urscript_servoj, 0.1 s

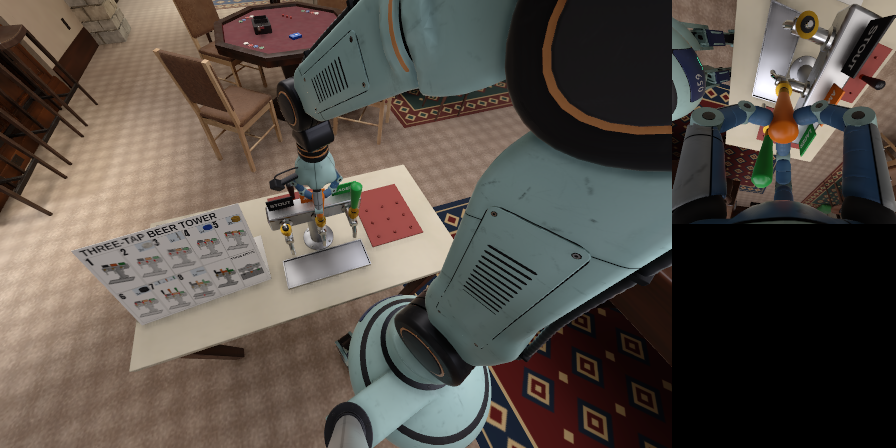R joints -7 0 122 -1 53 31, 354 45 340, 0 0 -100, 92 -39 0, 26, tips 0 -22 132, 18 9 132, -18 9 132. Torso joints 310. Base. Camera 29 177 788, 46 -26 -85, -49 -87 0
servoj([-0.1278, -0.0025, 2.1257, -0.0130, 0.9312, 0.5398])
rq_move(209)
set_thumb([0.000, -0.022, 0.132])
set_index([0.018, 0.009, 0.132])
set_middle([-0.018, 0.009, 0.132])
set_torso([0.310])
set_base([0.000, 0.000, 0.0000])

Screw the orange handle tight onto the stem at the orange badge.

servoj([-0.1276, -0.0023, 2.1259, -0.0116, 0.9304, 1.0272])
rq_move(235)
set_thumb([0.000, -0.017, 0.131])
set_index([0.010, 0.007, 0.128])
set_middle([-0.012, 0.005, 0.128])
